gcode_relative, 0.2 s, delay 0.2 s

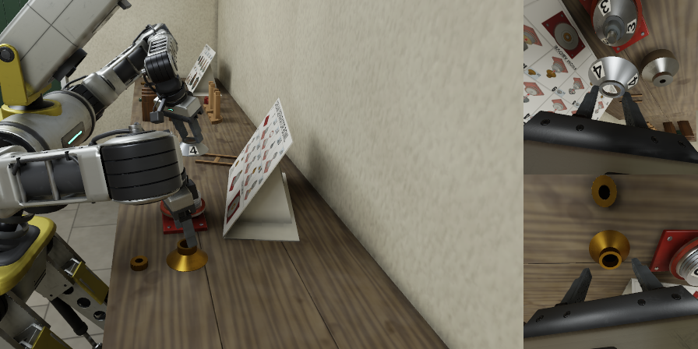R 334 -30 74, 20 9 -98, -42 91 0, 72. L 324 217 213, 28 37 -89, -80 60 0, 43. Base. Camera 423 -793 561, 8 91 -41, 100 -6 6

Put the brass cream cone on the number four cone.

T2 G91 G1 X-2.6 Y-7.6 Z-19.3 A-0.3 B-0.4 C0.4 S32.6
